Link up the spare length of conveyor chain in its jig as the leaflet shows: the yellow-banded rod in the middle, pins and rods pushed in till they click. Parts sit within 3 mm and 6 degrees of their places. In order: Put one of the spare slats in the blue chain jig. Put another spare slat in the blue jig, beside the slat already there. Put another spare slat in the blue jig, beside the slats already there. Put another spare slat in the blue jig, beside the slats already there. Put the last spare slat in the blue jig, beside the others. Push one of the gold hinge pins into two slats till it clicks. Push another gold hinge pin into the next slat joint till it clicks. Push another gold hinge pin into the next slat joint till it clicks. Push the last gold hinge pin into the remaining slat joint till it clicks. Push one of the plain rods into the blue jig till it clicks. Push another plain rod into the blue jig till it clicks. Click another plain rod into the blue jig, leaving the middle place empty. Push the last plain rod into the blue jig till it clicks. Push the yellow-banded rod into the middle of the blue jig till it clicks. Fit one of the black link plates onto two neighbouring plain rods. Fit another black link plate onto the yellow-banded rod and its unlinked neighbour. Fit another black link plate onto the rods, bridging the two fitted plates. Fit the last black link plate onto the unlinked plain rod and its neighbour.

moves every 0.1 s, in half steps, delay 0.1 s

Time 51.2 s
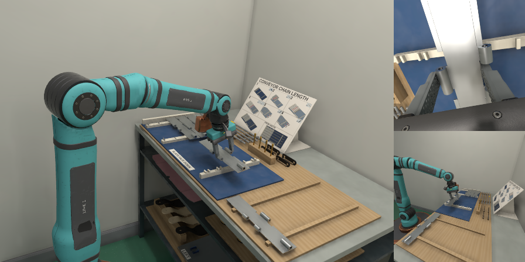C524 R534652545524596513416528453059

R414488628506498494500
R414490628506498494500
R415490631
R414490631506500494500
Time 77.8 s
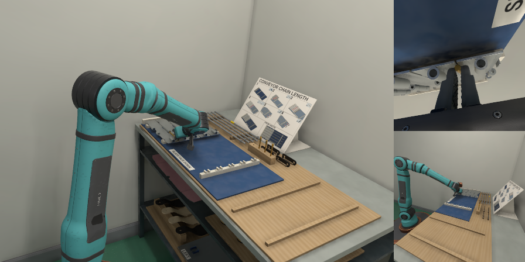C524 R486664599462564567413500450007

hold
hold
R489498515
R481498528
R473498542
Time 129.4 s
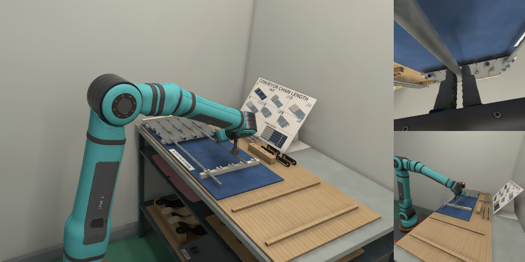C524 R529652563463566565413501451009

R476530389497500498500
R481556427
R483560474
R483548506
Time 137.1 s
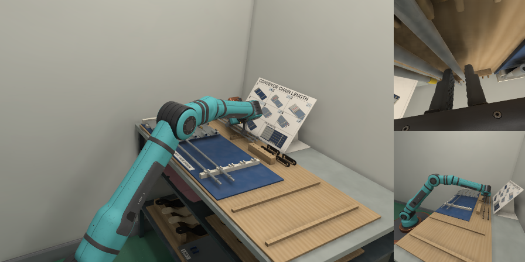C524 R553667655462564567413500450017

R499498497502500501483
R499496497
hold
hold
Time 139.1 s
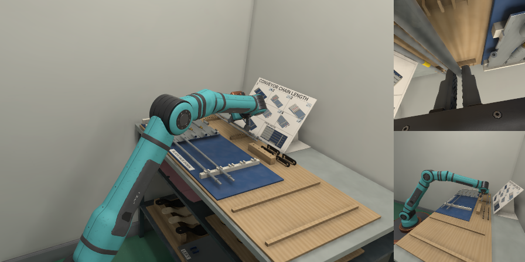C524 R553654634462564567413500451009

R495492343497498498500
R495492343
R495492343
R494490342
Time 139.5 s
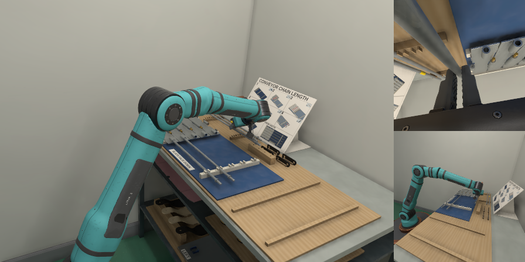C524 R552653609462565566413500450009

R494490342498500499500
R496490343497500498500
R496492343
R497496346
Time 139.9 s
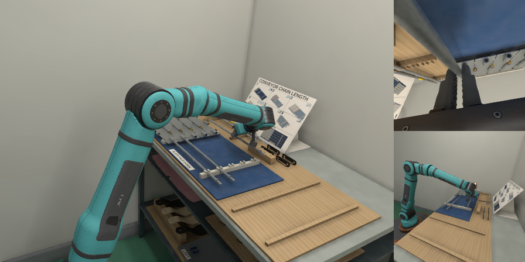C524 R552652584463565566413501450009

R496506355
R496532387497500501500
R496554426
R492560474
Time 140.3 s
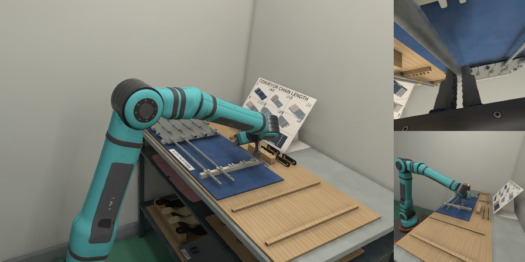C524 R551654563463566565413501450009

R486546508
R486524517
hold
R496500502
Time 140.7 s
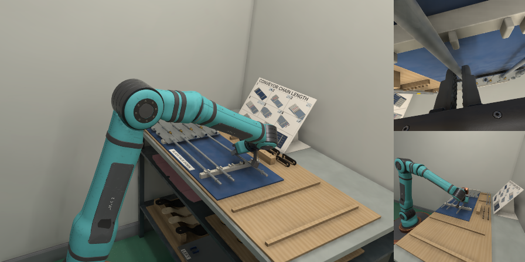C524 R550662563463567565413500450009

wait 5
R498496499
hold
hold
R493496508
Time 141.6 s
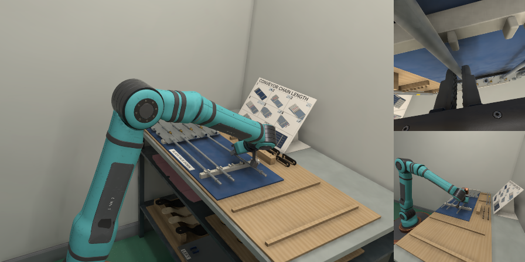C524 R549662563463567565413500450009

R488496516
R486496520
R487496518
R489494515
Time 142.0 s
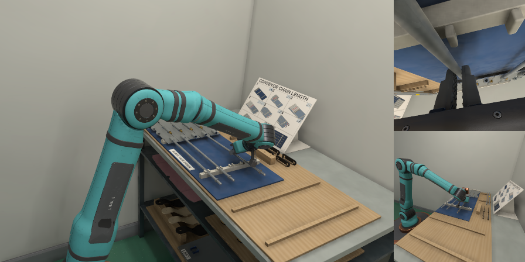C524 R548662566463567565413500450009

R491494511
hold
R496496502501500498500
hold
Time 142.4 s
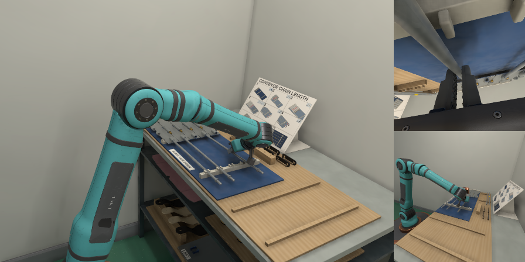C524 R547662568463567565413500450009

hold
hold
R497502501503500502500
R495506504505500503500
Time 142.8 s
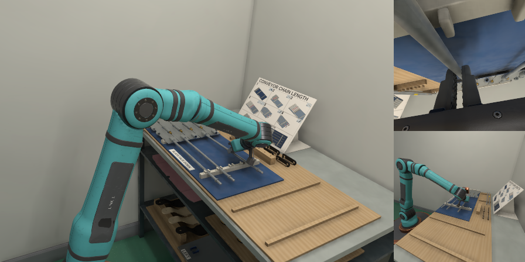C524 R547662568463567565413500450009

R490510513507500504500
R486508520
R484504523503500502500
R485498522
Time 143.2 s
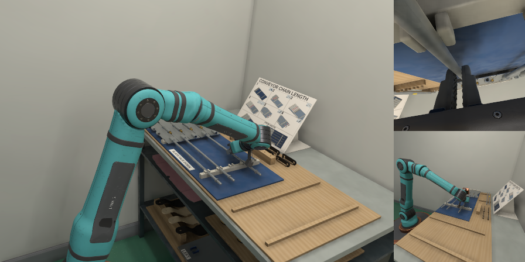C524 R545664571462564567413500450009

R485496519
R487496515
R490496510
R493496508
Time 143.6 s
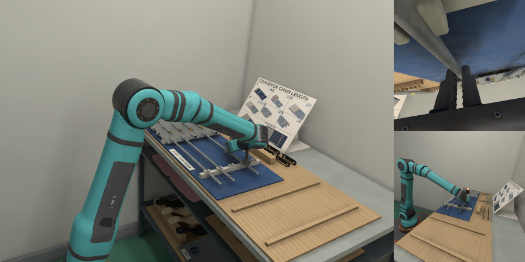C524 R544664573462564567413500451009

hold
hold
R498498499
R501498494
R502498492
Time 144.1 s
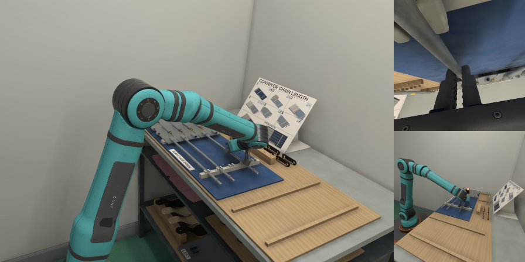C524 R544664573462564567413500451009

R501496494
hold
hold
R498498499500500500511
R497498501
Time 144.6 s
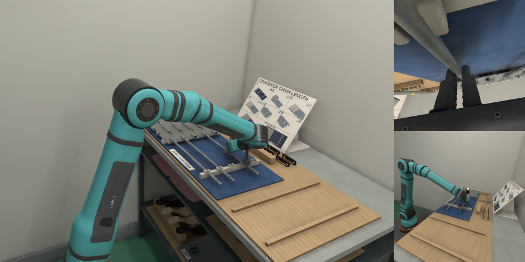C524 R544664573462564567413500451009

hold
hold
hold
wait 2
R503470490
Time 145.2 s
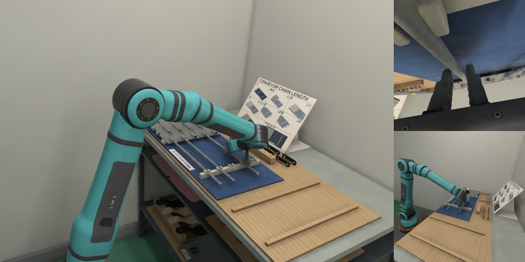C524 R544665573462564567413500451020

R507446488
R513418514
R514414556
R519436612
